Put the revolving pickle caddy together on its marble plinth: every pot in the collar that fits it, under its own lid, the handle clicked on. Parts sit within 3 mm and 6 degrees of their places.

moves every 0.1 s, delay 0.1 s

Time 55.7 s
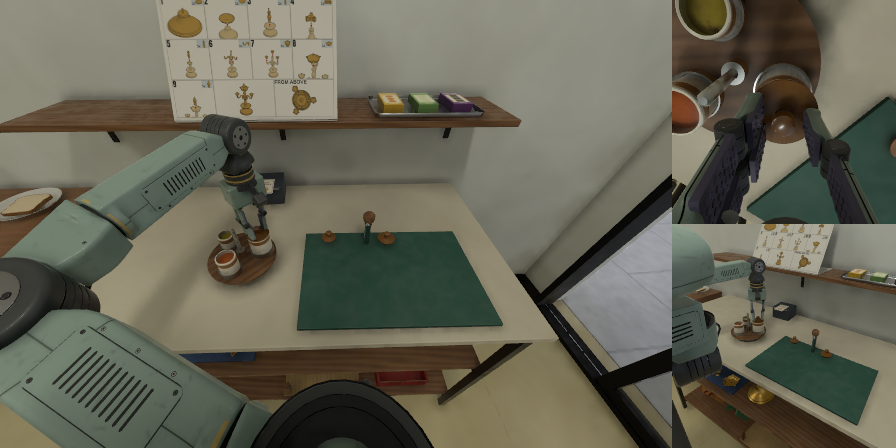C542 R446606365500600500571500570030e418557280

R536484506500499500503
R551493509500498500500
R555496509500497500500
R556495509500497500500
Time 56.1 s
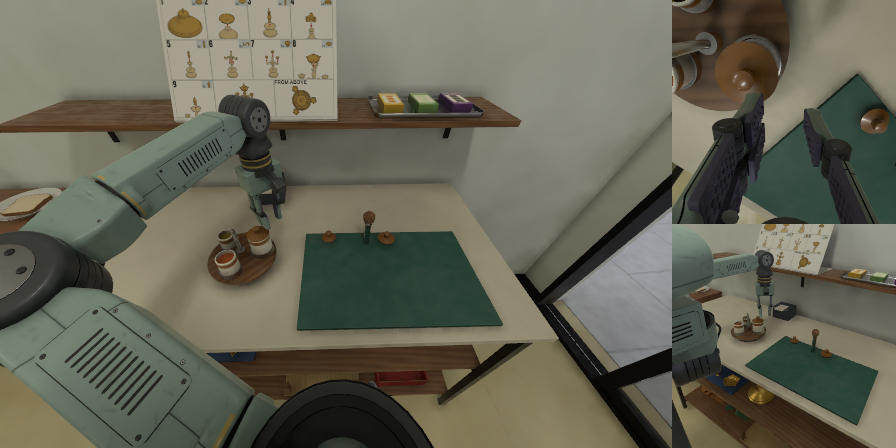C542 R460599368500600500570500571033e422553286

R554496509500498500500
R555496509500498500500
R554496508500497500500
R556495509500497499500
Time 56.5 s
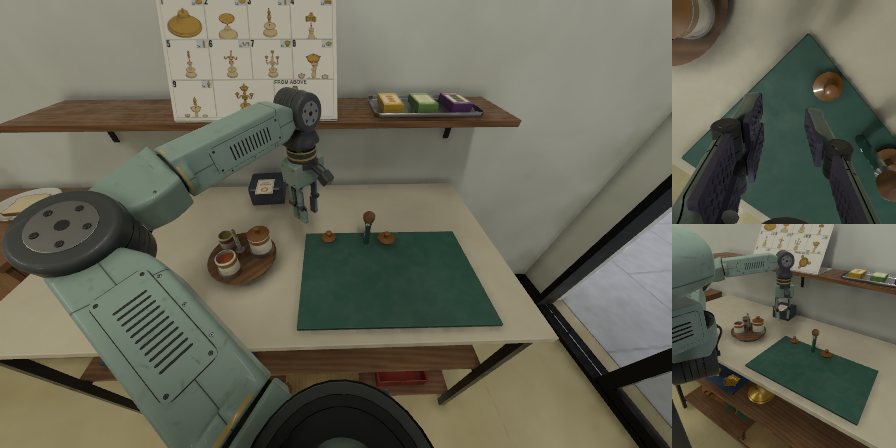C542 R483597371499600500567500574033e431549299

R555495509500498499500
R555495509500498499500
R555496509500498500500
R555497509500497500500
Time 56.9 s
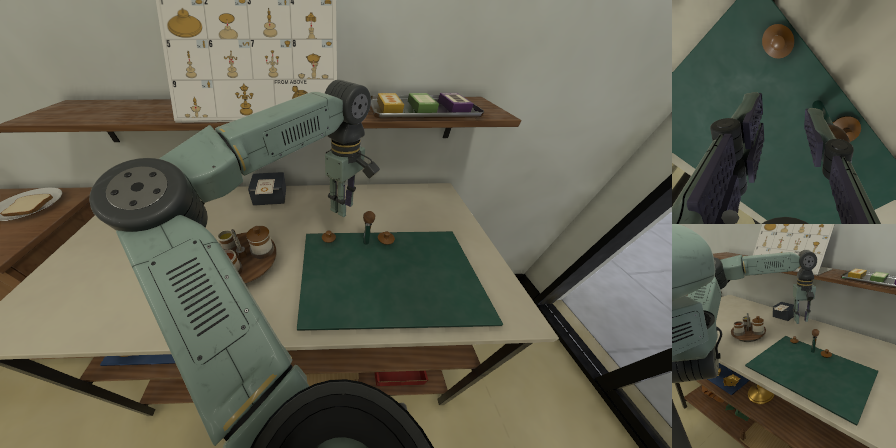C542 R507595375500600500564500576033e444546312

R554499508501497500500
R549509508501498499500
R541525507501499499500
R528539505
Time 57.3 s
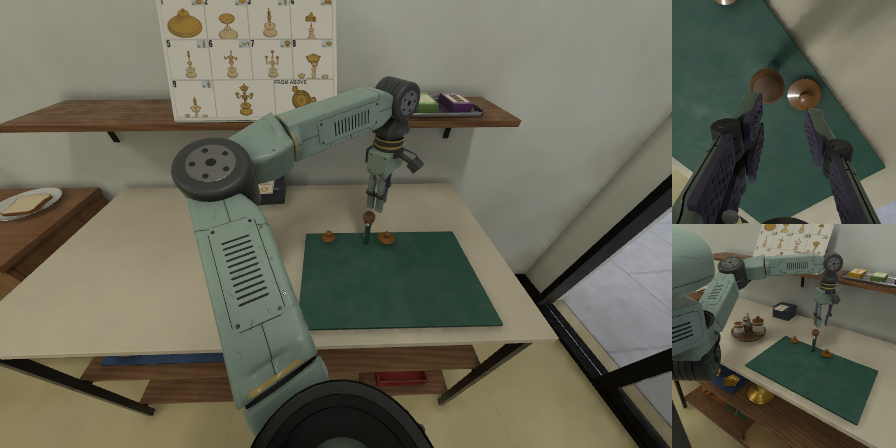C542 R531595379500600500561501579033e461546323

R513547502
R503545500
R500536500
R499522500
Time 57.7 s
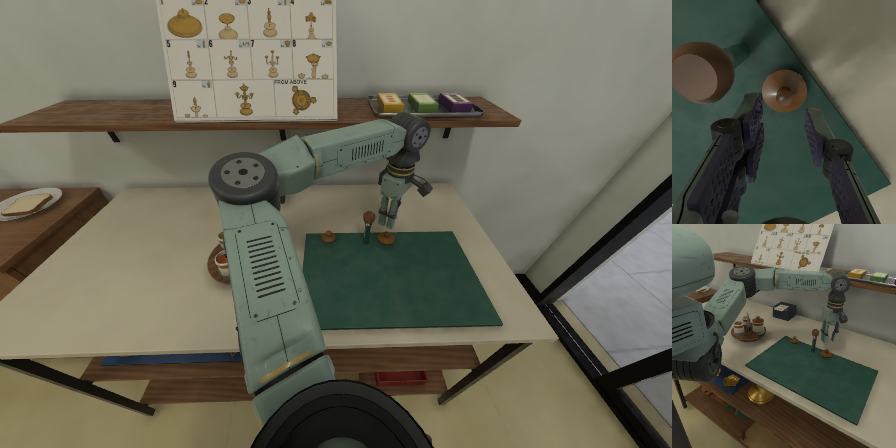C542 R538614380500600500561500579033e465554328

R500509500
hold
hold
hold
R499487500
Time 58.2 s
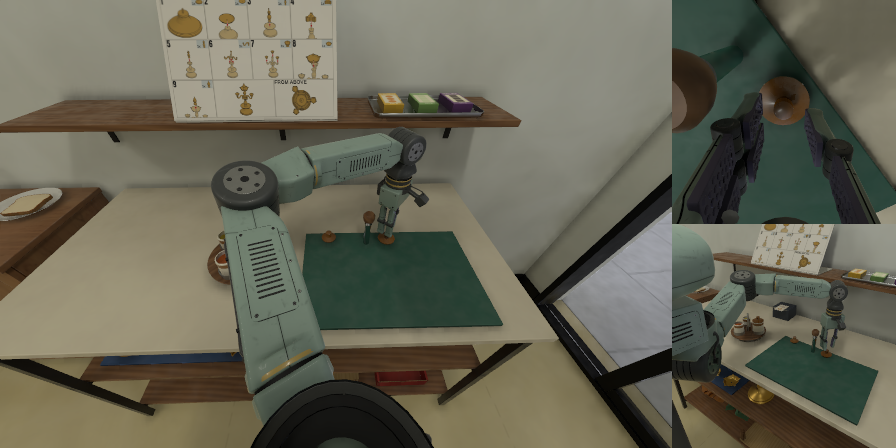C542 R538619380500600500561500579033e464557328

R499476500
R500478500500506500500
R501489499500512500500
R501495500500515500500
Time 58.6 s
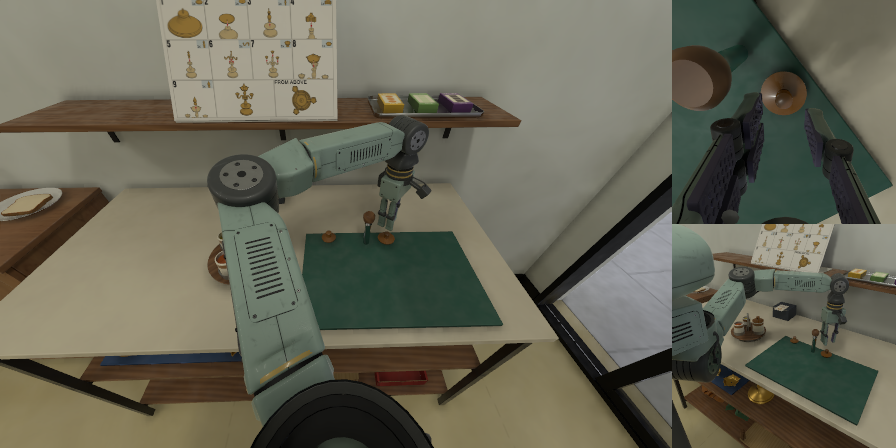C542 R538612380500600500564500577033e464554328

R500498500500517500500
R500499500500517500500
R500500500500517501500
R500499500500517501500
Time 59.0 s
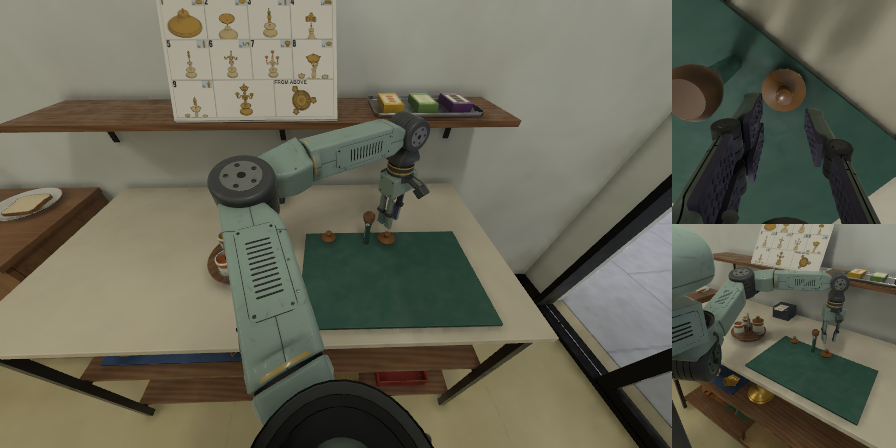C542 R538611380500600500581499559033e464554328

R501501500500516500500
R500508500500513500500
R500515500500509500500
R500520500
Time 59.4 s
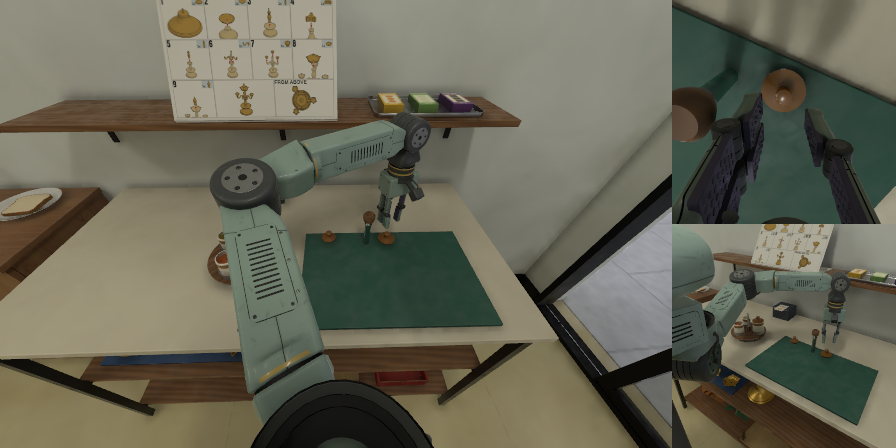C542 R539612380500600500592500539033e464556328

R500519499499501500500
R500512500
hold
R500500500
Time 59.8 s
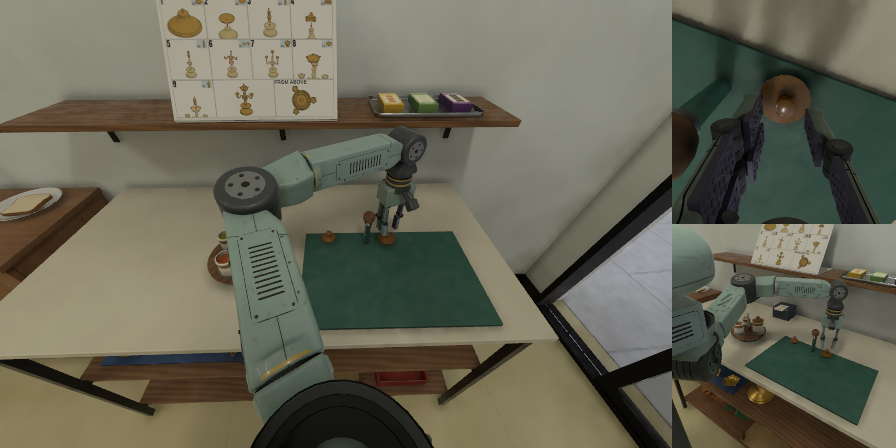C542 R539619380500600499594500535033e464560329

hold
R500501500
R500508500
R500515500
R500516500
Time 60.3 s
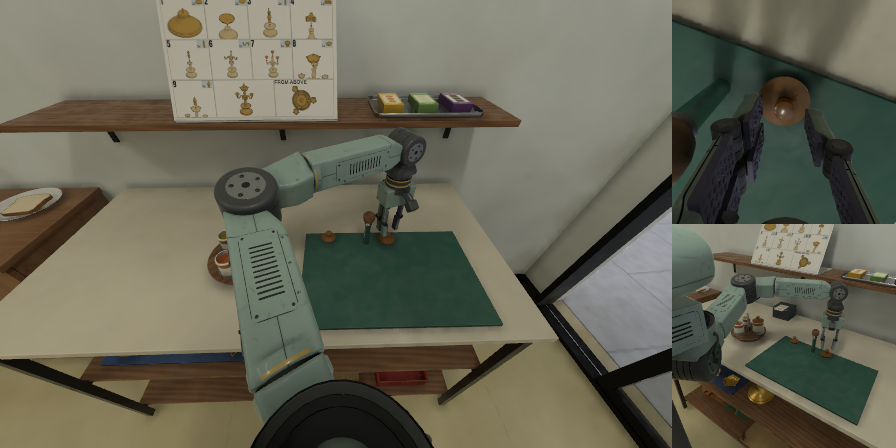C542 R539621380500600500594500535033e464561329

R500513500501500500467
R500508499
R500504500
R500501500
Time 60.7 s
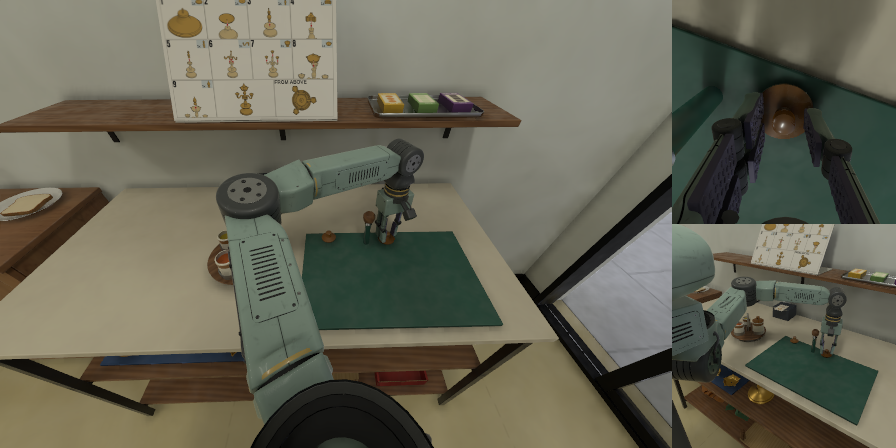C542 R539626380500600500594500535030e463563329

hold
hold
hold
hold
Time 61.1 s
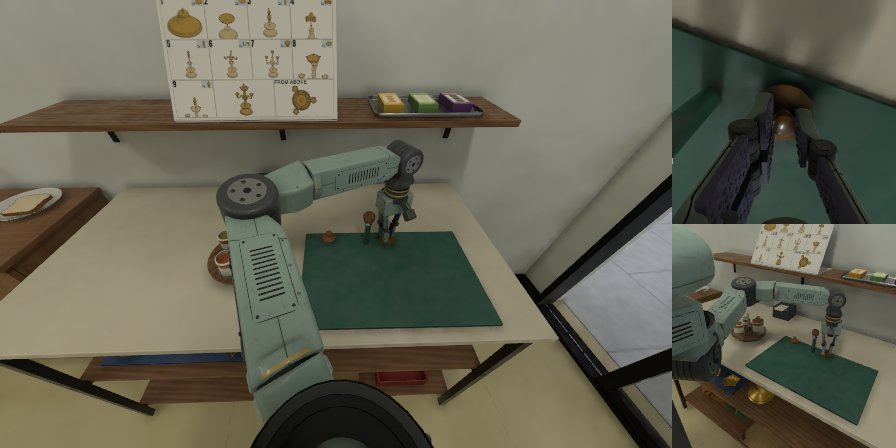C542 R539627380500600500594500535016e463563329

hold
R500493500
R500486500
R500485500
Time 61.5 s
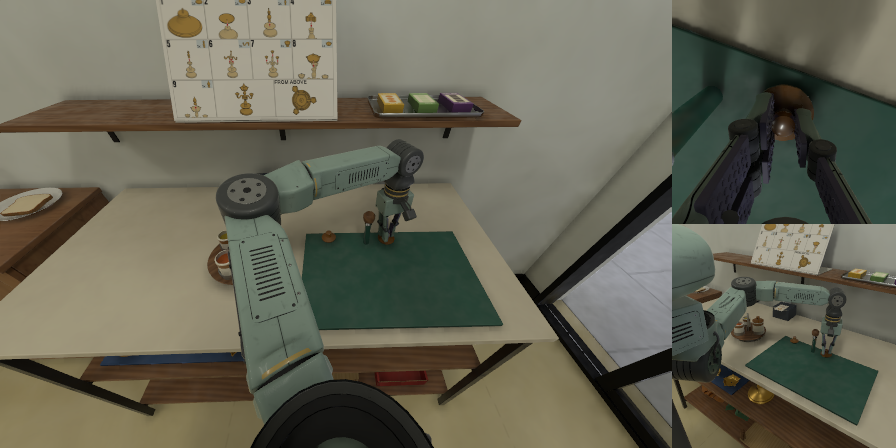C542 R539626379500600500594500535015e463563329

R500488500
R500494500
R500498500
hold
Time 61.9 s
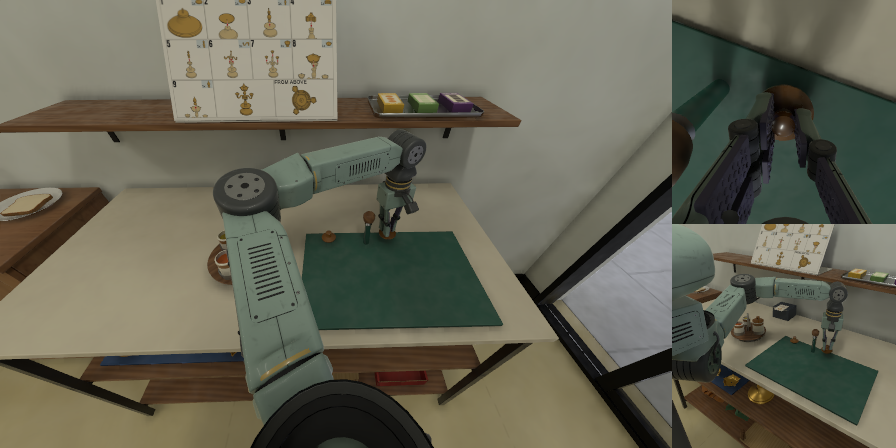C542 R539621379500600500594500535015e463560329

hold
R500485500
R500469500
R499455500
R497450499
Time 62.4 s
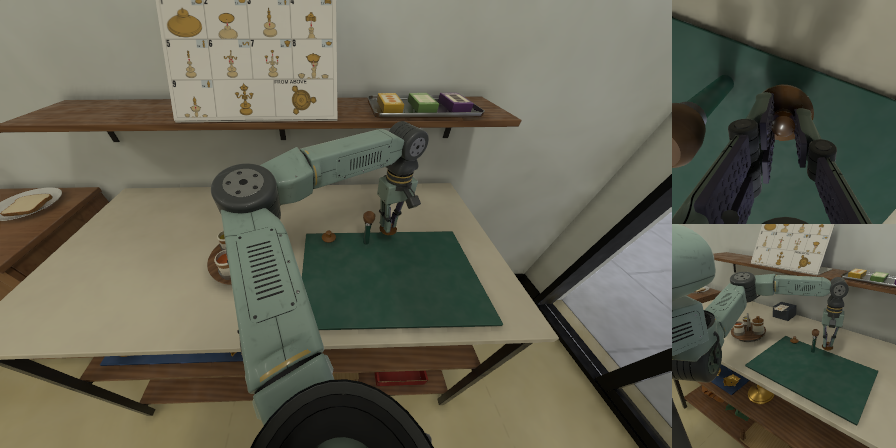C542 R539614379500600501594500535015e464557328

R486451496e495474489
R474459492e484478484
R461474488499499500500e471487479
R452489485499498500500
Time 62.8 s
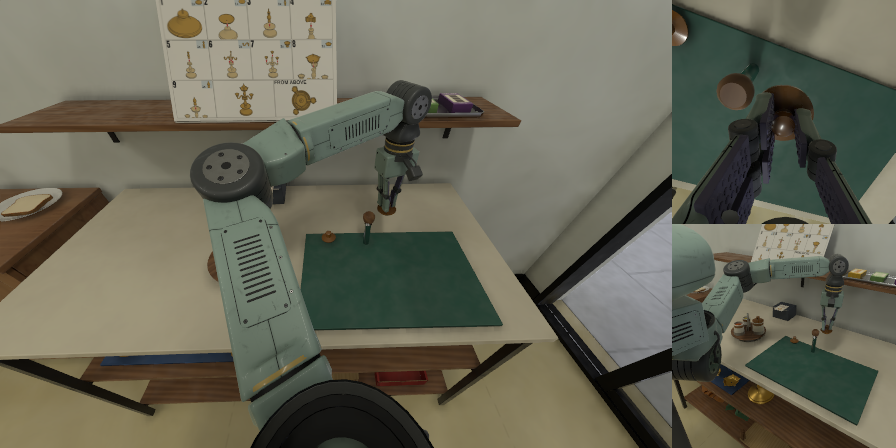C542 R533594378500600501594500535015e461547324

R447497485499497500500
R447500484
R447502484499498500500
R447502484499498500500
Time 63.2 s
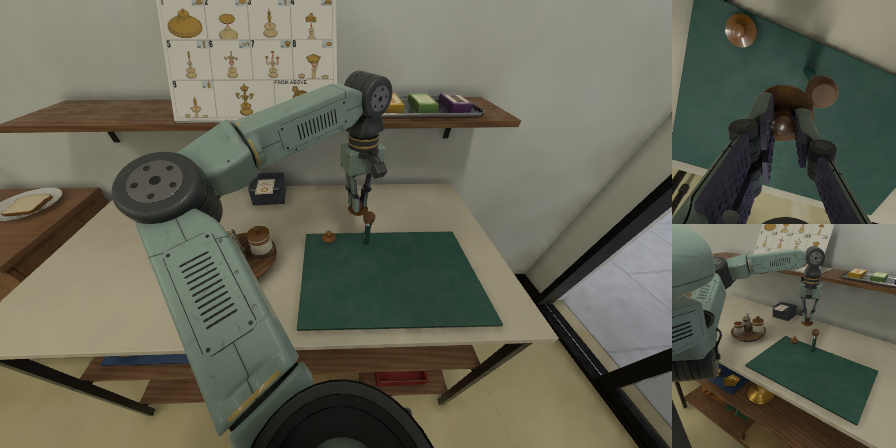C542 R511591371500600500592499538015e444546312

R447502484499498501500
R447501484500498501500
R447501484500498500500
R448501484499498500500
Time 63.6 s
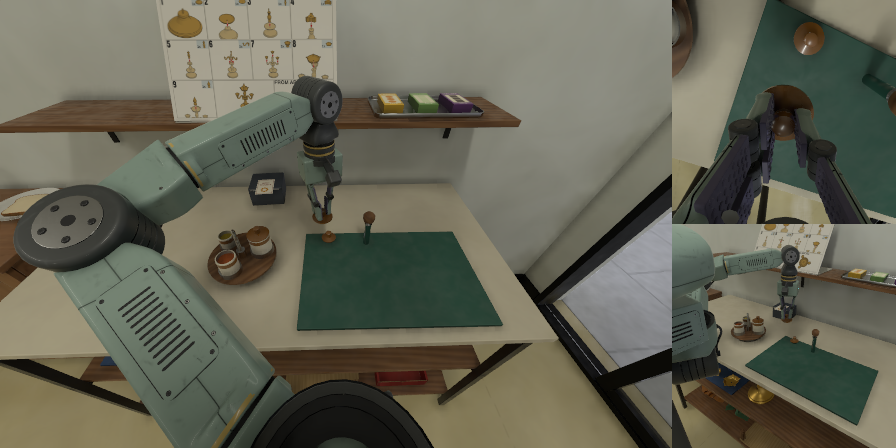C542 R488592364500600501591500541015e430549297

R448502485499498501500
R448501485500498501500
R448501484500498500500e484505465
R446501484500498500500e487501464
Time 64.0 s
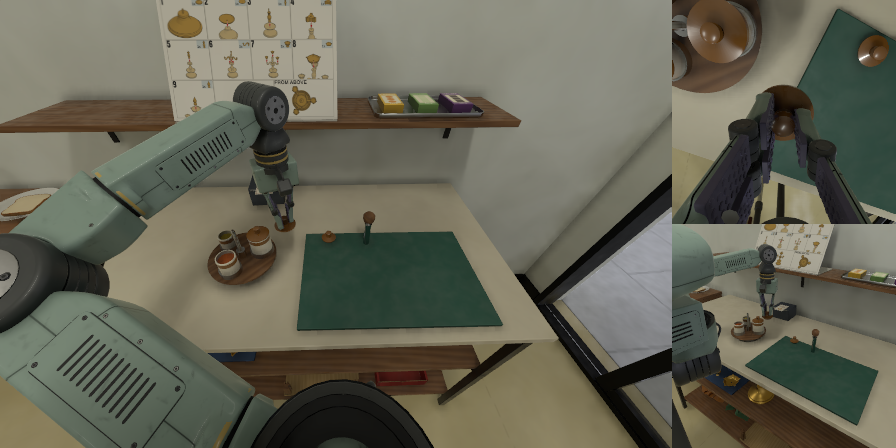C542 R465592358500600500590500544015e420553282

R446501484499498500500e492491463
R448502484499498501500e494491467
R451507485500498501500e493502471
R459515488500498501500e493510478
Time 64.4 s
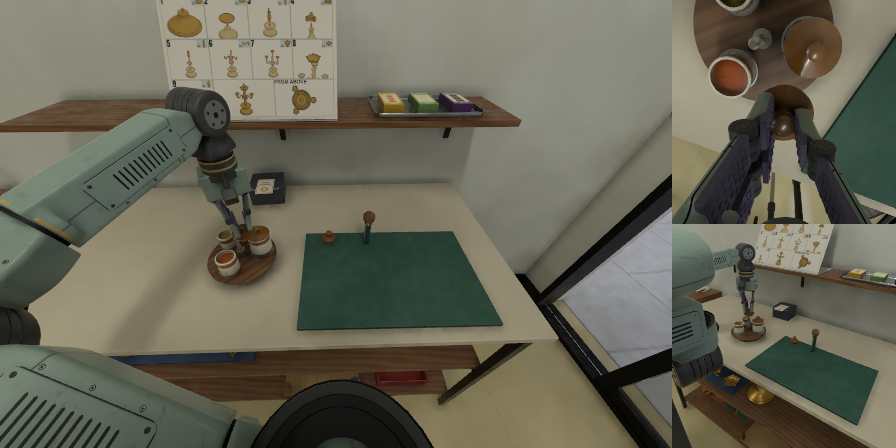C542 R442593351500600500589500546015e416551267

R472521492
R488521497
R498514499500500500500
hold
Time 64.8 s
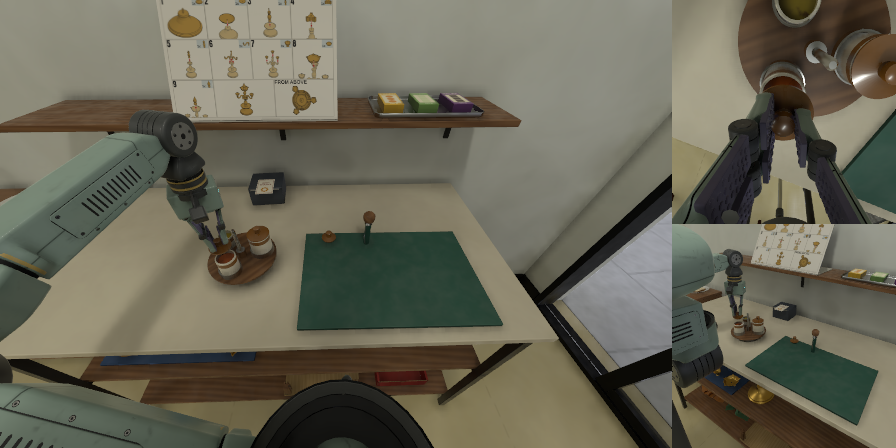C542 R430600347500600500588500548015e413556260

hold
hold
R500507500
R499513501
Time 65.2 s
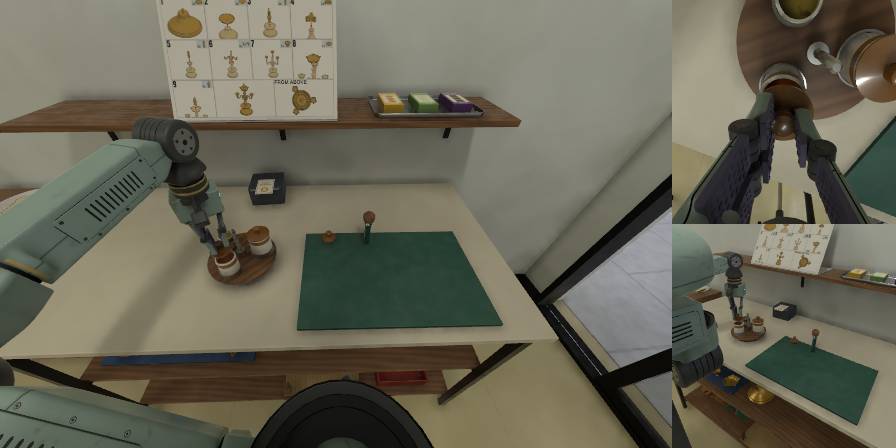C542 R430602347500600500588500548015e413557260

R499513501
R500510500
R500509500
R500509500
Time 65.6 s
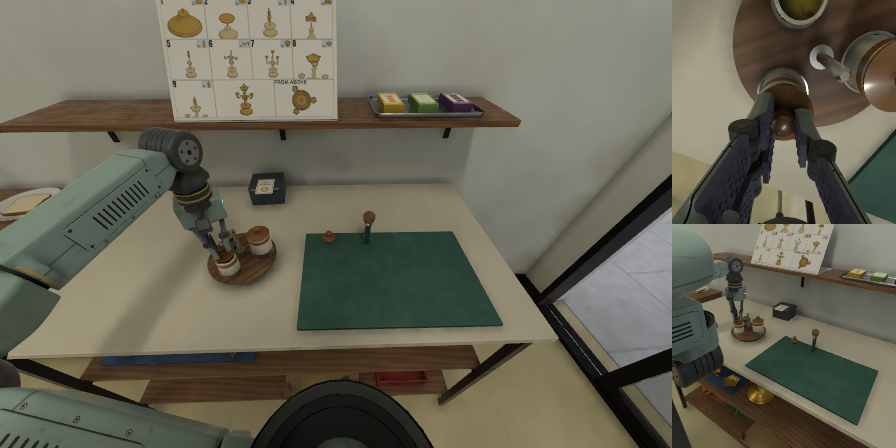C542 R429607347500600500588500548015e412559260

R500506500
hold
hold
R500501500500500500515
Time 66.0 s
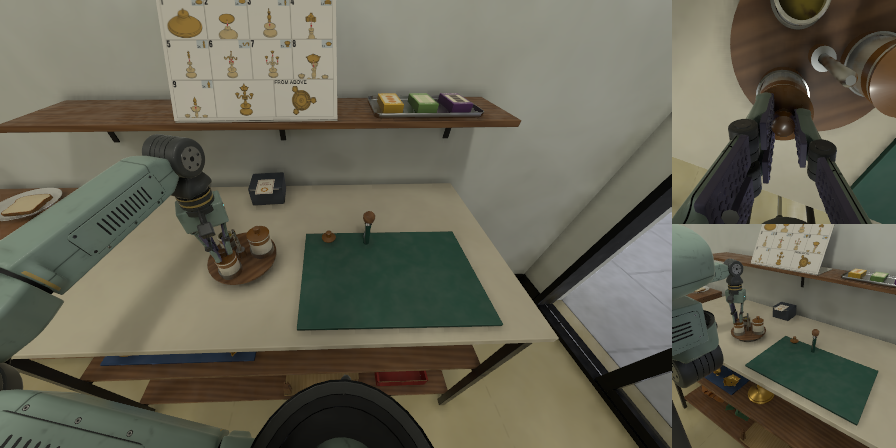C542 R429609347500600500588500548015e412560259

hold
hold
hold
hold
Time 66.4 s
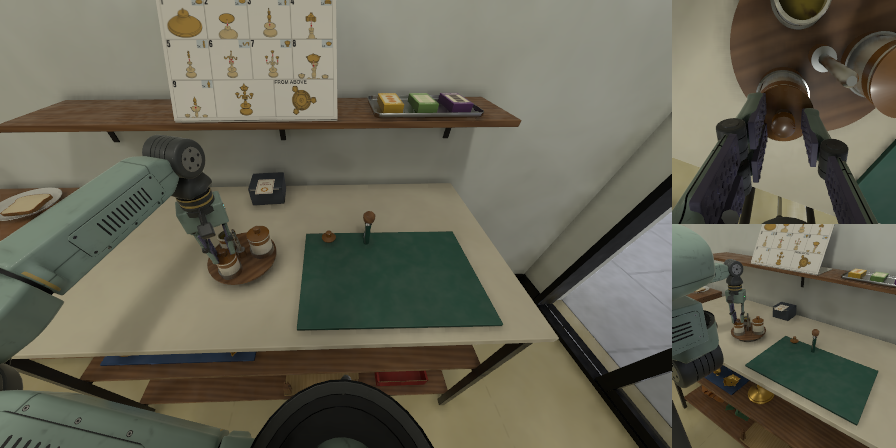C542 R429609347500600500588500548030e412560259

hold
R500492500
R500477500
R506467503
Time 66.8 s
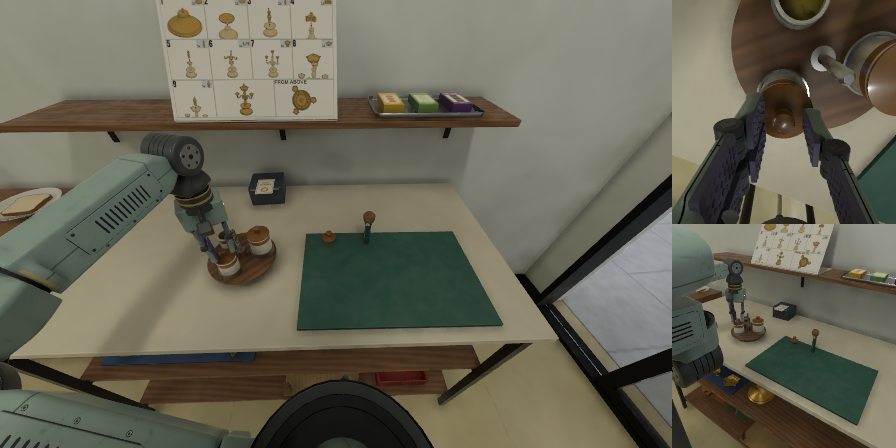C542 R429607347500600500588500548030e412560259

R516464509500499500503
R529476515
R541492522500499500500
R547505525
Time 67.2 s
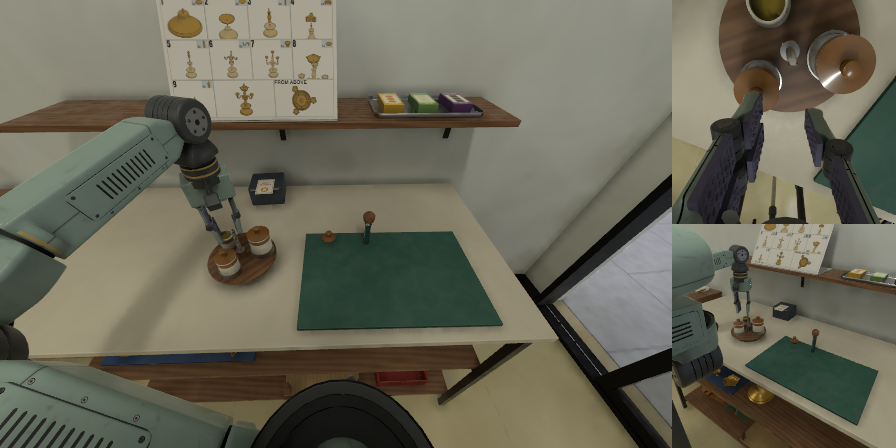C542 R438595352500600500587500549033e415553265

R549509526500499500500
R549510525500498500500
R549509525500498500500
R549509526
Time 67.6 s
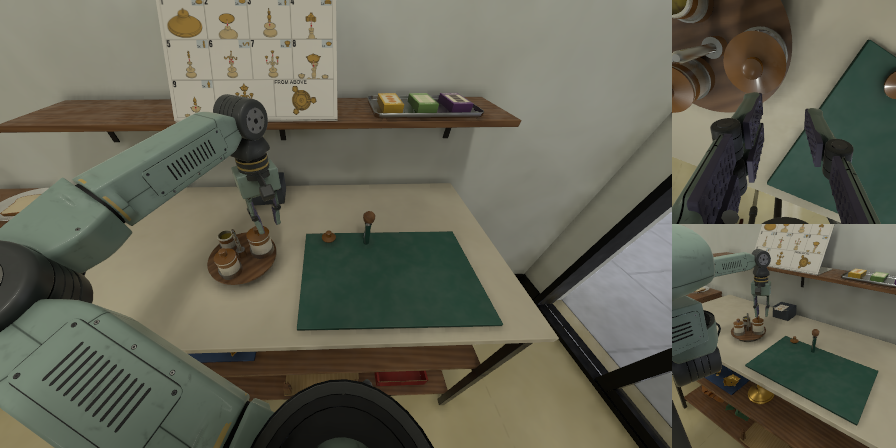C542 R459598363500600499586501551033e420551281

R549508526501499499500
R548510525501498500500
R548513525501498500500
R542521522501498500500
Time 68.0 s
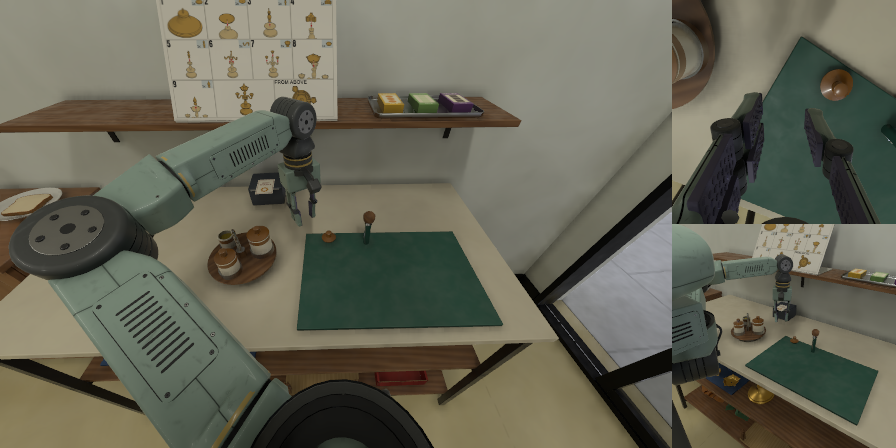C542 R481602374499600500585501553033e429552298

R533532517
R521536511
R509531506500500499500
R502521502
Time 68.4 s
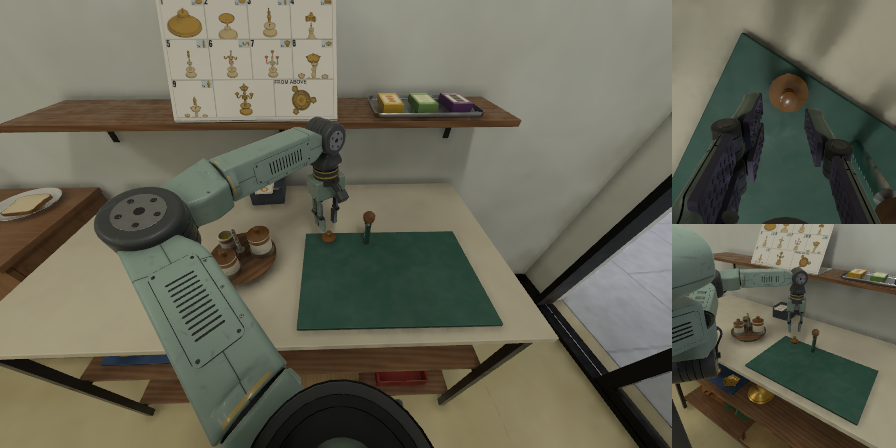C542 R493616380499600500584501554033e437556309

R500509500
hold
R500500500
hold
R500504500
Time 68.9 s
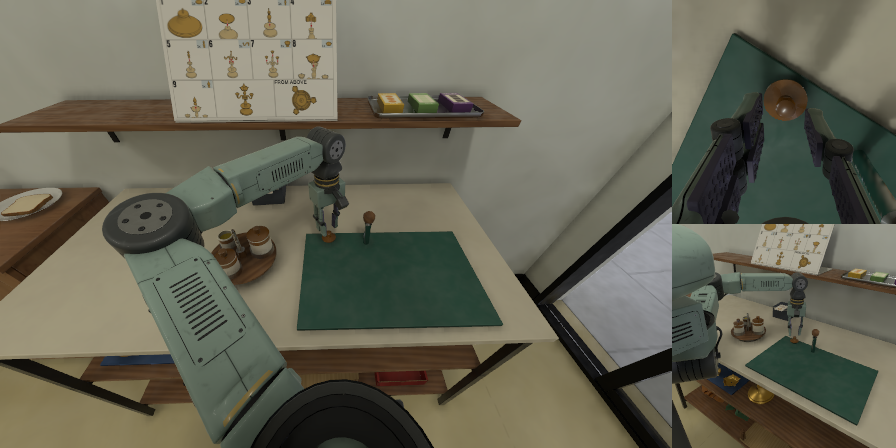C542 R493619381500600500584500554033e437559310

R501512501
R501516501
R501515500
R500511500500500500467
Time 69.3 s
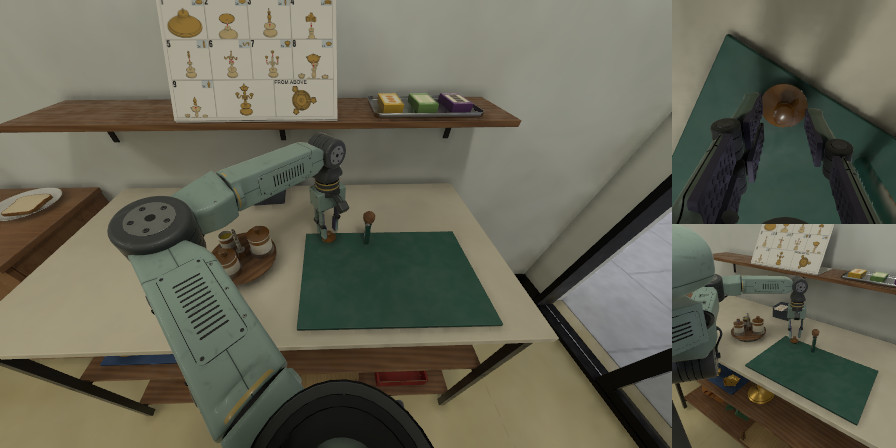C542 R494623381500600500584500554033e437561311

R499506500
hold
hold
hold
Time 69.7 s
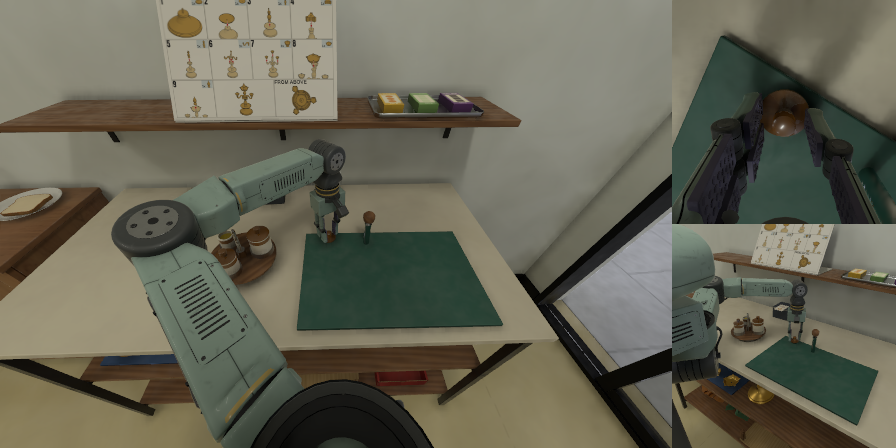C542 R494627381500600500584500554033e437563311

hold
hold
hold
hold
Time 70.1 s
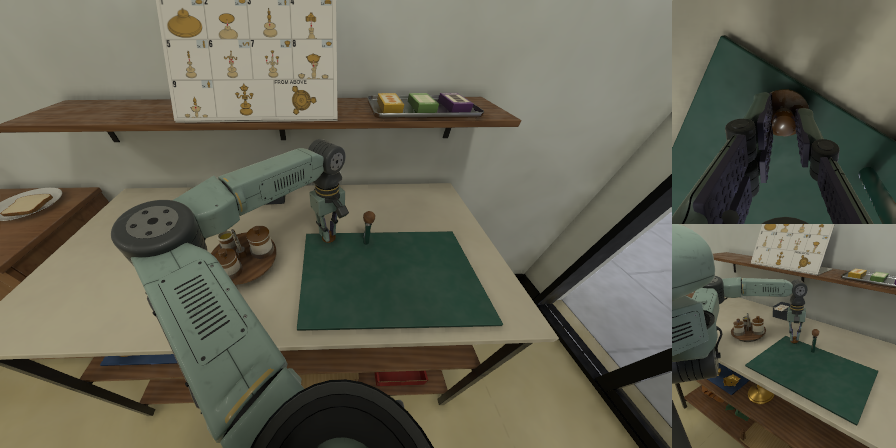C542 R494626381500600500584500554016e437563311

R500493500
R500487500
R500485500
R500489500
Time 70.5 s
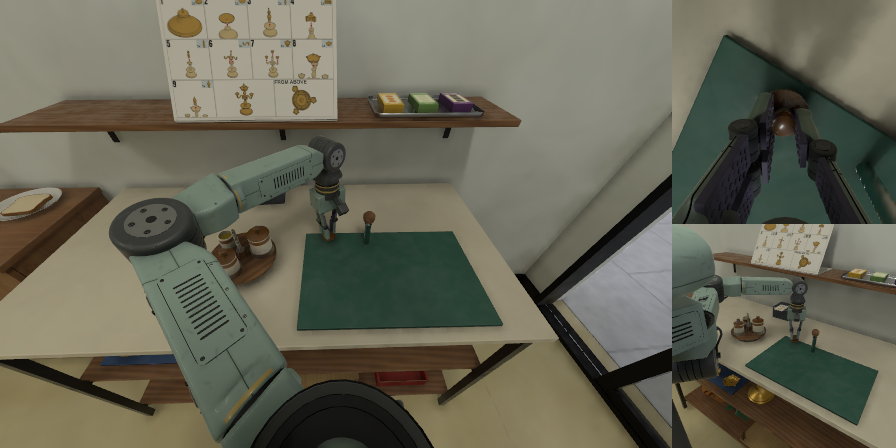C542 R494624381500600500584500554015e437562311

R500494500
hold
hold
hold
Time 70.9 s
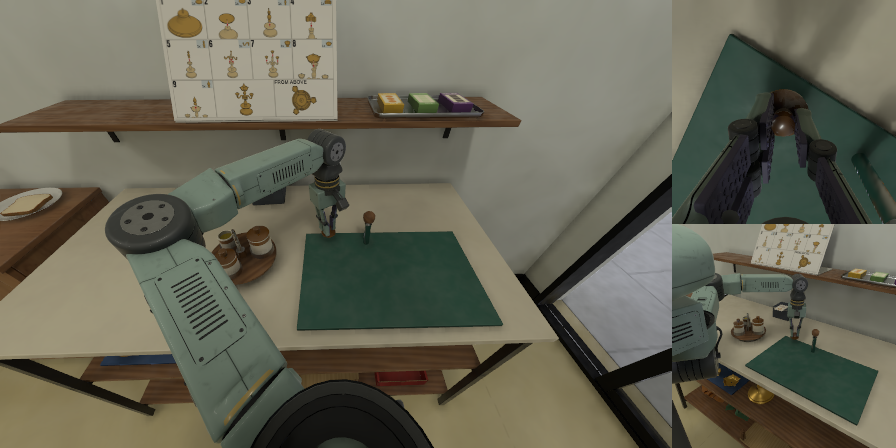C542 R494621381500600500584500554015e437560310

R500485500
R497469499
R487459498
R476459496500500500500e494478484
